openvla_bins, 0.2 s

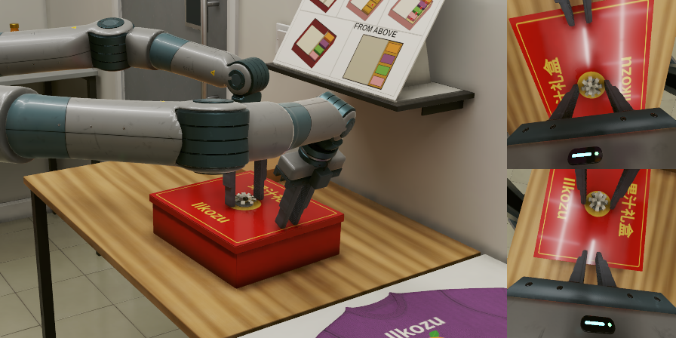R 68 98 1543, -27 74 62, 80 -18 57, 21. L -19 59 1650, -2 94 33, -80 18 -57, 63. Base. Camera 714, 2 -94 -33

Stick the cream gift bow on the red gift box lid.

128 128 128 128 128 128 42 128 128 128 127 128 127 118 128 128 128
